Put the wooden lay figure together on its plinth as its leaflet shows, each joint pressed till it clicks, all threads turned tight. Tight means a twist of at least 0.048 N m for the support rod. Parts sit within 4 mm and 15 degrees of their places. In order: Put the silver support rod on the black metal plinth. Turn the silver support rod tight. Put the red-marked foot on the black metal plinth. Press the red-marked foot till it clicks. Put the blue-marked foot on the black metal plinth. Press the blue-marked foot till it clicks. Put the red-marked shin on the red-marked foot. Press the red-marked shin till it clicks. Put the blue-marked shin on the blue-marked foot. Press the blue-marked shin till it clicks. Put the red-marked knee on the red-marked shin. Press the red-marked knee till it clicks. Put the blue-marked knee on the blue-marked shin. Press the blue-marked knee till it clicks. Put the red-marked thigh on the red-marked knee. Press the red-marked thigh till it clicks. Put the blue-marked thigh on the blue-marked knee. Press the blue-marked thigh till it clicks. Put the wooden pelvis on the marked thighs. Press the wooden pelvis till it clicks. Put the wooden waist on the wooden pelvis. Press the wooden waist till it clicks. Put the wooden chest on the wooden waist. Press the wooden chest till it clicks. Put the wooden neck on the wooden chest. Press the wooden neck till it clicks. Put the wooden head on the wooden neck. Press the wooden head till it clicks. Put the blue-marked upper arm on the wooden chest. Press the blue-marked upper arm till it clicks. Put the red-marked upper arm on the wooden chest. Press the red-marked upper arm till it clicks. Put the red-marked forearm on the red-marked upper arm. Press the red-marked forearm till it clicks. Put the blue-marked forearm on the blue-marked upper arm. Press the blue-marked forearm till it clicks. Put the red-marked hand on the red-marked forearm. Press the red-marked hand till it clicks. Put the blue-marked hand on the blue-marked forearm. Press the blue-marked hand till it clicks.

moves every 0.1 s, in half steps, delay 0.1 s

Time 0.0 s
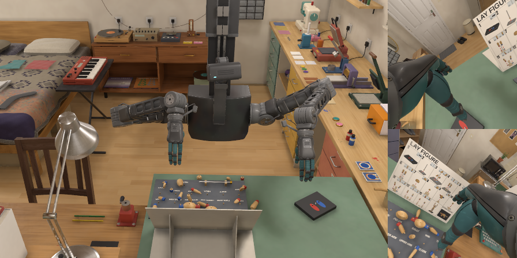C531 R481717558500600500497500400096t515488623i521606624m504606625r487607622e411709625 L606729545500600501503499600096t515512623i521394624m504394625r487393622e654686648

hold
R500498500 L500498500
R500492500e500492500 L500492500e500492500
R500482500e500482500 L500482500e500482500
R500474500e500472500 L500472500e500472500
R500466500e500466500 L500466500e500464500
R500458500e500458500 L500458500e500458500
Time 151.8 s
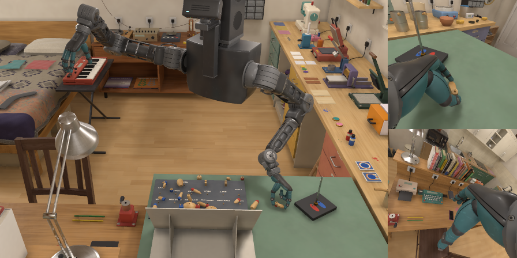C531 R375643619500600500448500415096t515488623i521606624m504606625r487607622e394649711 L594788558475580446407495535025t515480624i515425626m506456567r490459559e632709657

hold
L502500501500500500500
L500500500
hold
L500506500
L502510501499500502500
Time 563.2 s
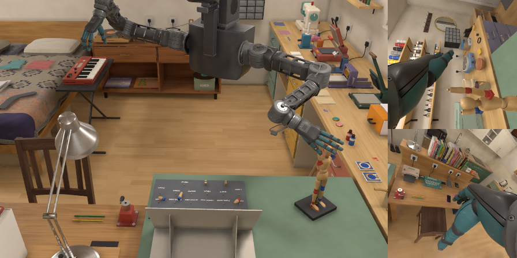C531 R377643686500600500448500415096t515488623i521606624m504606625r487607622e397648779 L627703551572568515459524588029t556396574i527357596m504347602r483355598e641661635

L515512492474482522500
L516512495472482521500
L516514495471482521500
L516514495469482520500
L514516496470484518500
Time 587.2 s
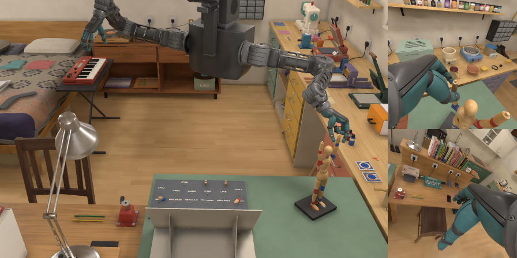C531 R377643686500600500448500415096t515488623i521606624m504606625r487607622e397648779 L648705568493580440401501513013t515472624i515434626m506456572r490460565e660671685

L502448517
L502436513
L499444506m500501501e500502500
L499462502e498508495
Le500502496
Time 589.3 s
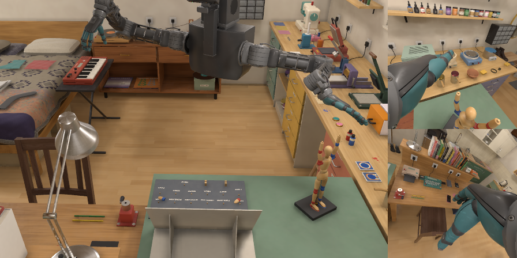C531 R377643686500600500448500415096t515488623i521606624m504606625r487607622e397649779 L648692571494581441401502514028t556396574i526356597m504349605r482356598e661670685

L510512481521506477500m500497497
L511522476526508473500m500497497
L511532476527508471500t501501500m500498498
L510536478526506469500
L507538479524504468500t499500500
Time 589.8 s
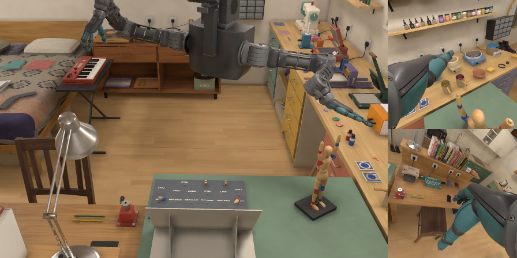C531 R377643686500600500448500415096t515488623i521606624m504606625r487607622e397649779 L652697566509591459404519522030t556396574i526356597m504345601r482356598e660663674

L506540481524502468500t499500500
L506542481524502468500
L504542484522500468500
L503542486519500469500
L501534489516498475500
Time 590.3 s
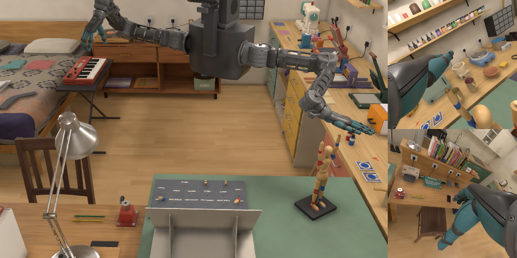C531 R377643686500600500448500415096t515488623i521606624m504606625r487607622e397649779 L654708562534591477413540530030t555396574i526356597m504346601r482356598e656660661

L501526494512498482500
hold
L500504500502500496500
hold
hold
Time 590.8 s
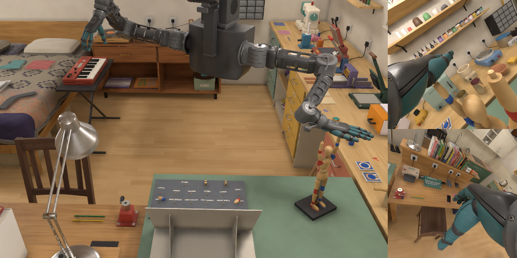C531 R377643686500600500448500415096t515488623i521606624m504606625r487607622e397649779 L655712561544588483418547532030t555396574i526356597m504346601r482356598e654659656

L500504500
L501508498
L501512498500502500500
L501512498
L503512499
L501512498
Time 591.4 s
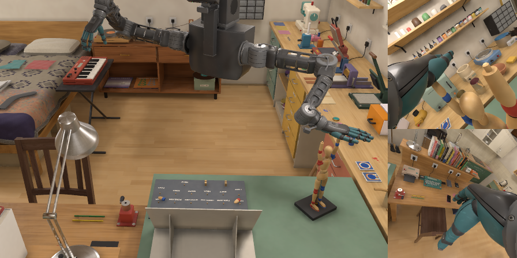C531 R377643686500600500448500415096t515488623i521606624m504606625r487607622e397649779 L655714561544588483418547533030t555396574i526356597m504346601r482356598e654659656

L500512500
L498510499
L500510500
L502510501
L504512502
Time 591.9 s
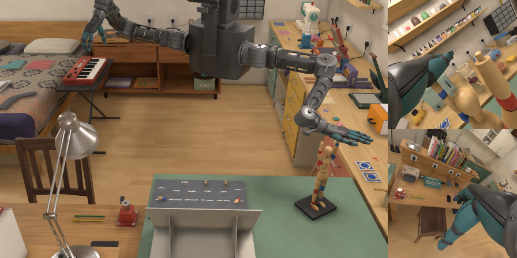C531 R377643686500600500448500415096t515488623i521606624m504606625r487607622e397649779 L655717561544588483418547533030t555396574i526356597m504346601r482356598e654659655

L505514503
L504516505
L504518505
L504522505
L504524505
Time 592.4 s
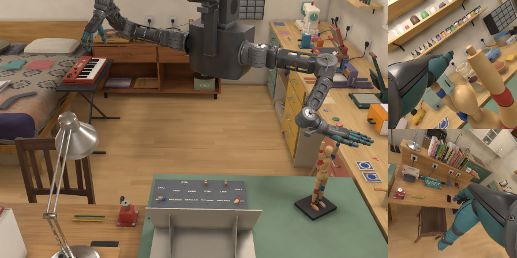C531 R377643686500600500448500415096t515488623i521606624m504606625r487607622e397648779 L656718561544588483418547533030t555396574i526356597m504346601r482356598e654659655

L503526506
L503530506
L496502503500500500500
L492502502501500498500
hold
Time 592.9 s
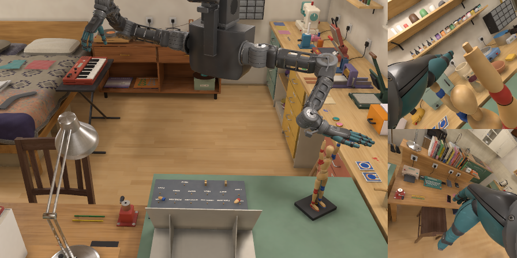C531 R377643686500600500448500415096t515488623i521606624m504606625r487607622e397649779 L656718561541590483417545533030t555396574i526356597m504346601r482356598e654659656

L500508500
hold
hold
L497502501498500495500
L493492501498502495500
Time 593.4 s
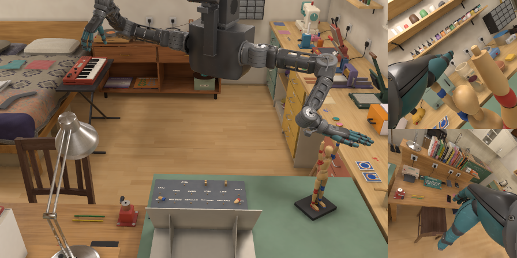C531 R377643686500600500448500415096t515488623i521606624m504606625r487607622e397649779 L656718561543589483418546533030t555396574i526356597m504346601r482356598e654659656

L489474499
L487454495
L479438489
L468432483
L463434480
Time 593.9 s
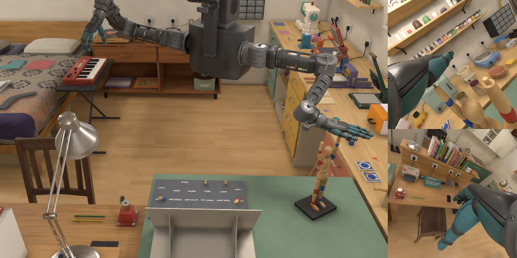C531 R377643686500600500448500415096t515488623i521606624m504606625r487607622e397649779 L651706559544588482419548534030t555396574i526356597m504346601r482356598e654659655

L465440481
L474456486
L484472491
L493488496
hold
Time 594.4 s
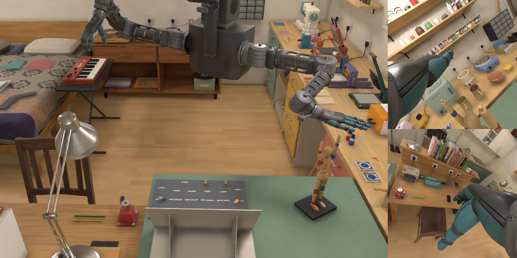C531 R377643686500600500448500415096t515488623i521606624m504606625r487607622e397648779 L645696556545588482419548534030t555396574i526356597m504346601r482356598e652658651

L500500500
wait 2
Lt504502501i500502502m500500499
Lt519519512i496510510m499522517r500508508
Lt522547530i492523519m499568523r502547523
Lt500576544i490527520m501601493r505591505
Lt457591541i493528517m503586457r507591466
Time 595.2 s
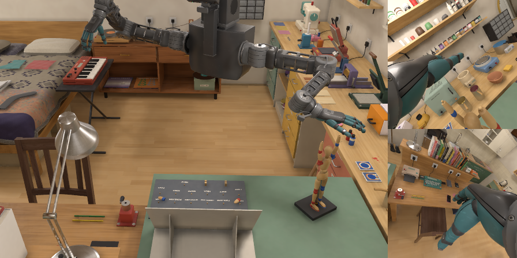C531 R377643686500600500448500415096t515488623i521606624m504606625r487607622e397649779 L645696556545588482419548534027t576437601i519376615m504412625r484403620e652658651

Lt441573523i496518509m503544451r506558449
Lt457542506
Lt481521497m500501492
Lt491508497m500501497r500500494
L501496498502502501500t494489500i500512502
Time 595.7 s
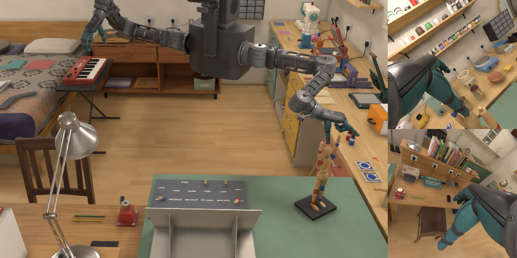C531 R377643686500600500448500415096t515488623i521606624m504606625r487607622e397649779 L645696556545588482419548534071t520511624i515394624m506456575r490460569e652658651

L502488496502506501500m500500499
L501476494503516504500t498486498i500513501
L501464489506524506500t500490491i500511492
L499454486508532507500t501488483i500511488
L496450482510536507500t501490485i501512483
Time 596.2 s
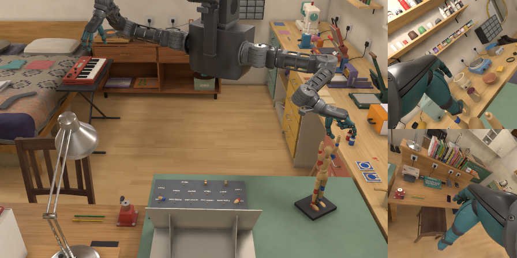C531 R377643686500600500448500415096t515488623i521606624m504606625r487607622e397649779 L645689554539590480424544548039t516490617i515416619m506456574r490460566e654658655

L489452483510540507500t500488490i501510489
L480454482511542506500t500491496i501510494e507506520
L469462486509542505500t500498499i500500501m500500499e504506514
L459472487509540505500t501498499i501504499m500501500e502508508
L453486490510540503500t500499500m500501500
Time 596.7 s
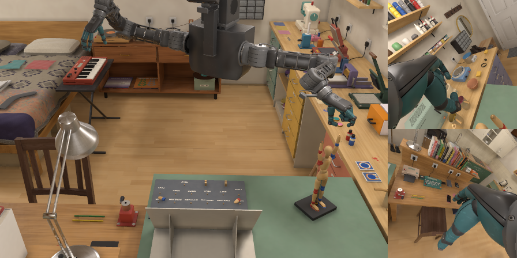C531 R377643686500600500448500415096t515488623i521606624m504606625r487607622e397648779 L639679549526594476444535575024t517480607i516425609m506456574r490460566e656659659

L449500493510542503500t500497500m500500501
L447508497510542503500t500501500i500502499m500499500
L448516499509540500500t500498499i500505499m500500497r500500497
L449522502509540500500t500500499i500501500m500500499r501500500
L450526505509542500500t500497499i500503499m500500498r500500498
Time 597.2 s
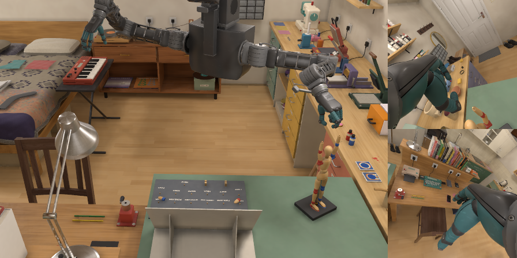C531 R377643686500600500448500415096t515488623i521606624m504606625r487607622e397648779 L625682549517596477474527593018t517477606i517432607m506457573r490460564e656659661

L450528505509542500500t500500501i499497501m500500502r500500502
L451532506510542499500t500500501
L452534504508542498500
L454536505507542499500i500499500
L453538507507540499500
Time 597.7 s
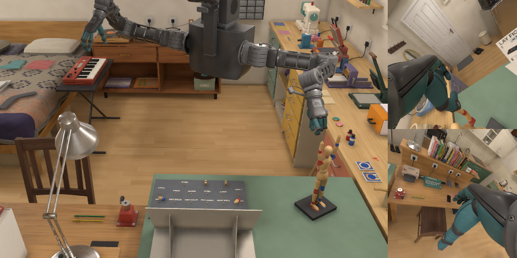C531 R377643686500600500448500415096t515488623i521606624m504606625r487607622e397648779 L612690550510597479510520598019t517477607i517429608m506457574r490460566e657659662

L455538508508540498500e497506494
L453538507506542497500
L453540507506542497500
L454542509506542497500
L454544509505542496500
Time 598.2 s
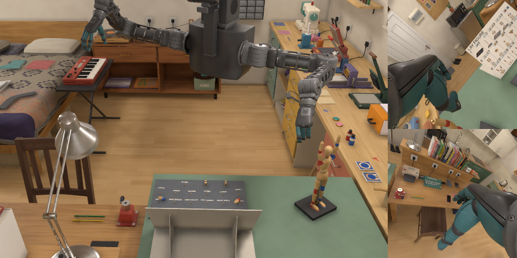C531 R377643686500600500448500415096t515488623i521606624m504606625r487607622e397648779 L601700553506598482545513589019t517477607i517429608m506457574r490460566e656659660

L455544508505542496500
L455546508505542496500
L454546509504542497500
L454548509504542497500
L452548508503542495500
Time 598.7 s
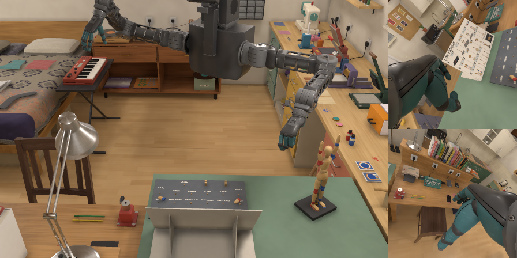C531 R377643686500600500448500415096t515488623i521606624m504606625r487607622e397648779 L589711555503599484574509567019t517477607i517429608m506457574r490460566e653659654

L454552509503542495500
L455552512502542496500
L455554512502542496500
L453554511502542496500
L453558511502542496500
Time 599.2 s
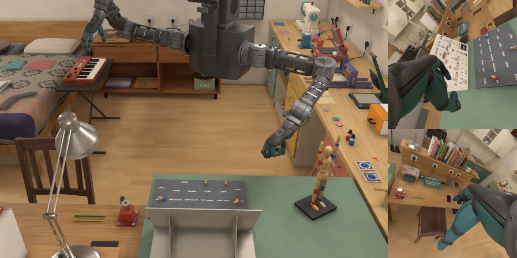C531 R377643686500600500448500415096t515488623i521606624m504606625r487607622e397648779 L577725558501599485593504536019t517477607i517429608m506457574r490460566e648659644

L453558511502542496500
L455562512502542496500
L453562511502542496500
L452564513500542496500
L452568513499542497500e451510451
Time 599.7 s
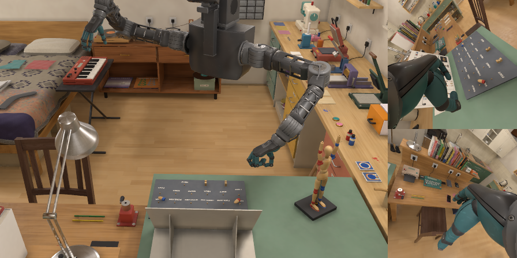C531 R377643686500600500448500415096t515488623i521606624m504606625r487607622e397648779 L565740561499599487600501500019t517477607i517429608m506457574r490460566e638662633

L454570514501542498500
L455572512501542498500
L454578514501542498500
L455582512501542498500
L455586512501542498500
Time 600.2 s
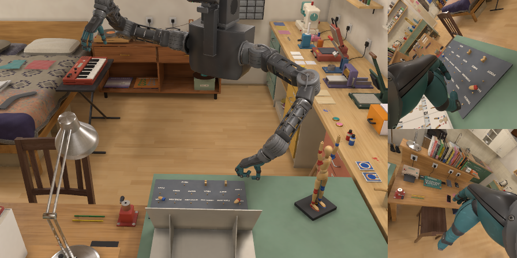C531 R377643686500600500448500415096t515488623i521606624m504606625r487607622e397649779 L554760564496599489593500464019t517477607i517429608m506457574r490460566e623668621

L459592512501542498500
L464596512502540496500e409556471
L475594509504538497500e404558480
L484586505503532499500e411562493
L496570503501524498500e428560502
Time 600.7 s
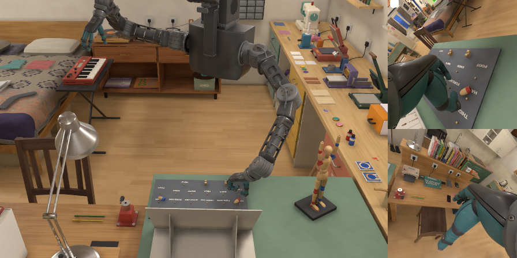C531 R377643686500600500448500415096t515488623i521606624m504606625r487607622e397649779 L546783567493600493576500435019t517477607i517429608m506457574r490460566e600683615

L504548502501516498500e451546507
L505526498500510500500
L505512498
hold
hold
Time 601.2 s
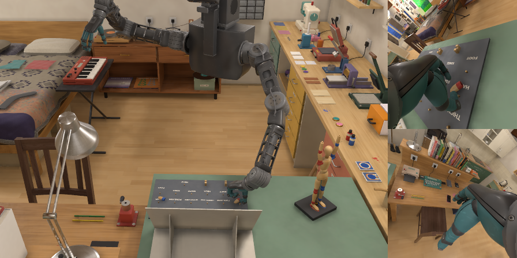C531 R377643686500600500448500415096t515488623i521606624m504606625r487607622e397648779 L547790567493600494570501428019t517477607i517429608m506457574r490460566e592690616

hold
hold
hold
hold
L500498500
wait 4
L502504501
L504508505
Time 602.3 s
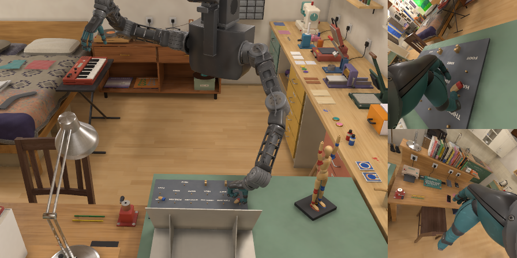C531 R377643686500600500448500415096t515488623i521606624m504606625r487607622e397648779 L547790567493600494570500429019t517477607i517429608m506457574r490460566e593690616

L506512506
L504510505500498500500
L503510504
L504510505
L506510506
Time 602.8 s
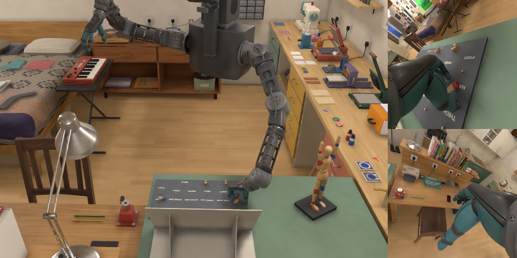C531 R377643686500600500448500415096t515488623i521606624m504606625r487607622e397648779 L548792568493600494571500429019t517477607i517429608m506457574r490460566e593692617

L504510505
L504512502
L500510500
L500506500
L500500500
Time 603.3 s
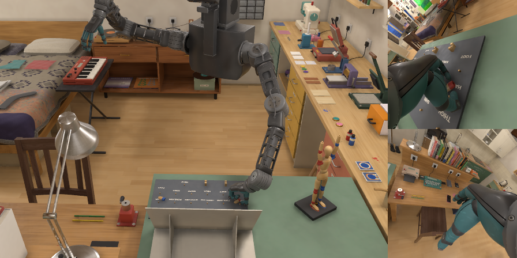C531 R377643686500600500448500415096t515488623i521606624m504606625r487607622e397648779 L549794569493600494571501429019t517477607i517429607m506457574r490460566e592693617

Li500500501
hold
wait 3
Lt501495500i500505501
Li500505500
hold
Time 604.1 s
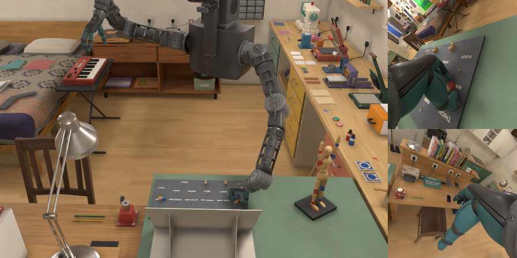C531 R377643686500600500448500415096t515488623i521606624m504606625r487607622e397648779 L548794569493600494571501429014t517474607i517433608m506457574r490460566e593693617

Li500505500
Lt500499500i501505500
Lt500499500
L502500501t500497500i501505500
Lt500496500i500505501
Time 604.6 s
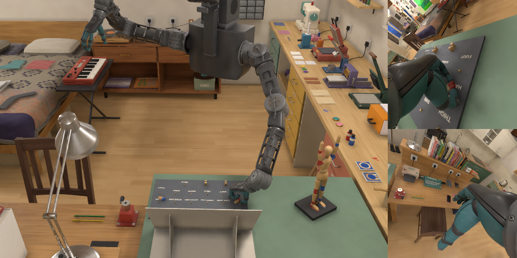C531 R377643686500600500448500415096t515488623i521606624m504606625r487607622e397648779 L549794569493600494571501429008t517471607i518439608m506457574r490460566e593693617

Lt500496500
Lt500500499i500501500
Lt500500499i500501499m500500498r500500498
Lm500500497r500500497
Lt500497499i500502499
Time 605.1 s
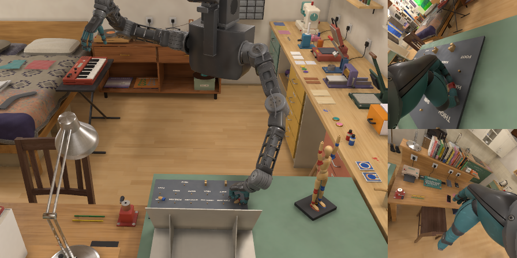C531 R377643686500600500448500415096t515488623i521606624m504606625r487607622e397648779 L549794569493600494571500429006t517470607i518441608m506457573r490460565e593693617

Lm500500497r500499498
Lr500499498
hold
hold
L500494500
L500486500
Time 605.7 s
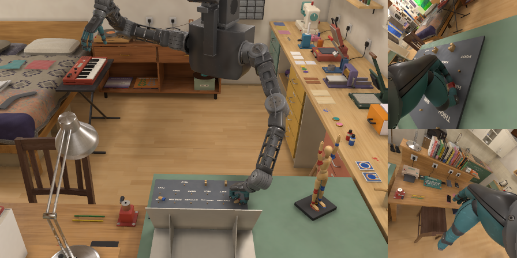C531 R377643686500600500448500415096t515488623i521606624m504606625r487607622e397648779 L549794569493600494571500429004t517468607i518441608m506457570r490459562e593693617

L500474500
L500464500
L500462500
L500468500
L500482500
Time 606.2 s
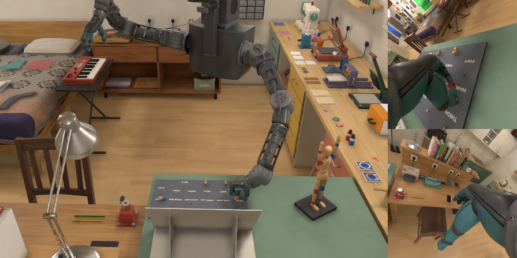C531 R377643686500600500448500415096t515488623i521606624m504606625r487607622e397648779 L549787569493600493571500429004t517468607i518441608m506457570r490459562e600687616

L500492500
hold
hold
hold
L502492496500494500500
L506480494501486498500
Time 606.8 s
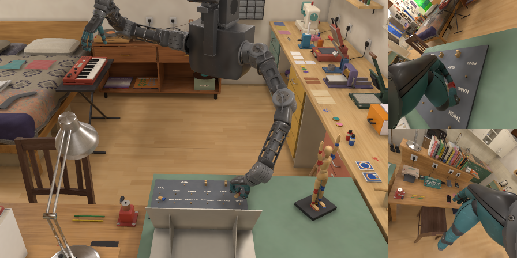C531 R377643686500600500448500415096t515488623i521606624m504606625r487607622e397648779 L549785569493600494571500429004t517468607i518441608m506457570r490459562e601686616

L512460491502476496500
L516446488502468496500e553456503
L520436484502462496500
L521432482499460497500
L521430482499458497500
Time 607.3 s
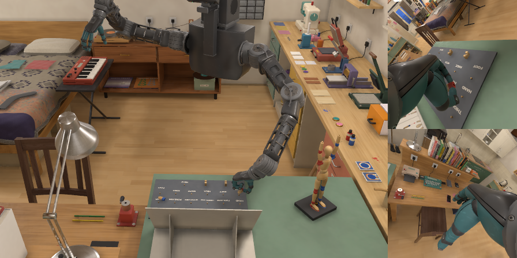C531 R377643686500600500448500415096t515488623i521606624m504606625r487607622e397649779 L552773566498600494586499449004t517468607i518441608m506457570r490459562e614676618

L523428483498460499500
L526426482497460501500
L528424481495460502500
L529422479493460501500e558458536
L531420480490462501500e553460536
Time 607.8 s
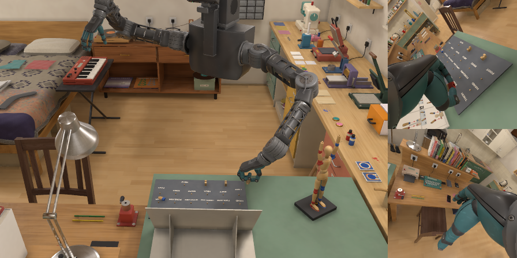C531 R377643686500600500448500415096t515488623i521606624m504606625r487607622e397649779 L559754561501600490598497483004t517468607i518441608m506457570r490459562e629666625

L534416480488462501500
L536416481486462501500
L535416478482464499500
L536416479480464498500
L539414478479466498500
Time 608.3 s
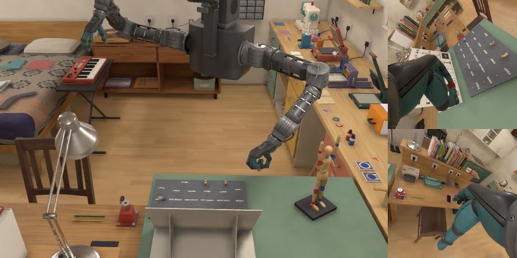C531 R377643686500600500448500415096t515488623i521606624m504606625r487607622e397649779 L567733555506598479599497516004t517468607i518441608m506457570r490459562e642660636

L541412479475468496500
L543414480473470495500
L542416482472472494500
L543418480471474491500
L543420480470476488500
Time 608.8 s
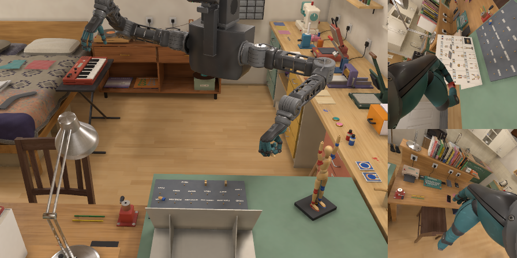C531 R377643686500600500448500415096t515488623i521606624m504606625r487607622e397649779 L578711549518590460591500542004t517468607i518441608m506457570r490459562e649659647

L546422482468476487500
L548424483467478485500
L550426484468480483500
L550430484468482483500
Re500498500 L551434485467484482500e511508522
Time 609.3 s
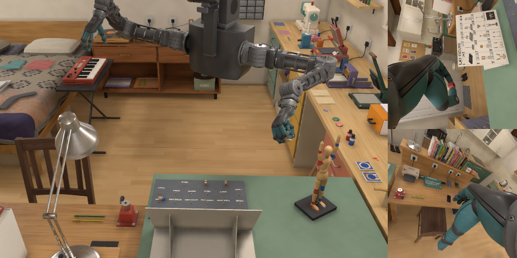C531 R377643686500600500448500415096t515488623i521606624m504606625r487607622e397649779 L591691544537573443582504558004t517468607i518441608m506457570r490459562e653658653

L555440487468486480500
L559444491468486480500
L565452494467486477500
L571468500467488477500
L574486506467490477500
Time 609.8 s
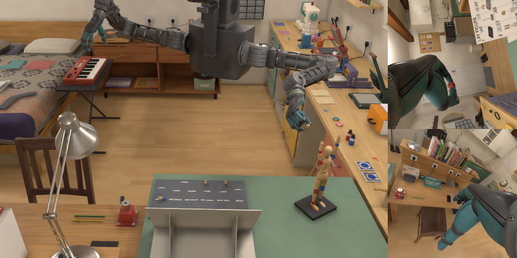C531 R377643686500600500448500415096t515488623i521606624m504606625r487607622e397648779 L606676541555546431575508565004t517468607i518441608m506457570r490459562e656660660

L571512516468490476500e518520555
L563532523468490476500
L552552530468492476500
L542564532468494476500
L530568532469494477500
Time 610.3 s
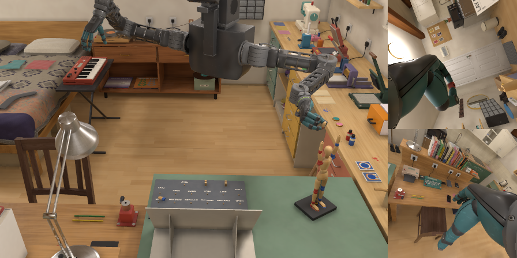C531 R377643686500600500448500415096t515488623i521606624m504606625r487607622e397648779 L623681546567514427572512568004t517468607i518441608m506457570r490459562e659665672

L521564529473494479500
L511548522480496482500
L507532513486498488500e497512496
L504514505492500493500
hold
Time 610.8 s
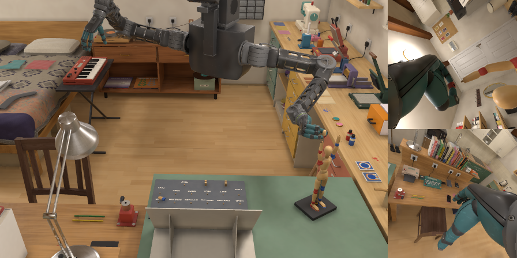C531 R377643686500600500448500415096t515488623i521606624m504606625r487607622e397648779 L627693551570491429572515568004t517468607i518441608m506457570r490459562e659669673

hold
hold
L500500500500498500500
L498504499500496500500
L498508499500494500500
L498512499497490501500e497488476
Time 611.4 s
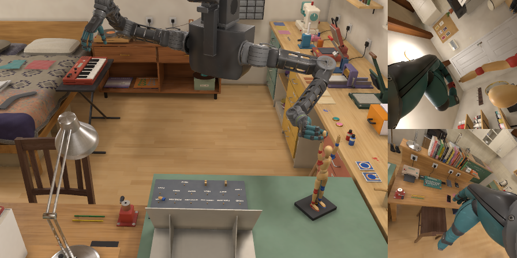C531 R377643686500600500448500415096t515488623i521606624m504606625r487607622e397648779 L627694552571490430571515569004t517468607i518441608m506457570r490459562e659668672

L500512500e495486475
L498510499500496500500e495488479
L500510500e499490490
L498510499
L500512500
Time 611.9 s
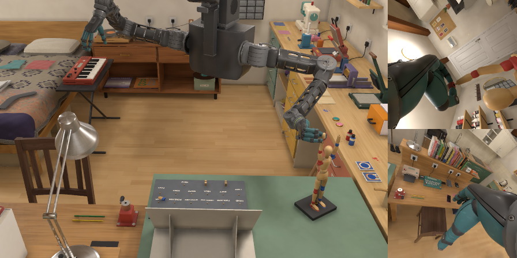C531 R377643686500600500448500415096t515488623i521606624m504606625r487607622e397648779 L627696552574490433568515572004t517468607i518441608m506457570r490459562e658666667

L502512501
L502510501
L500504500
hold
hold
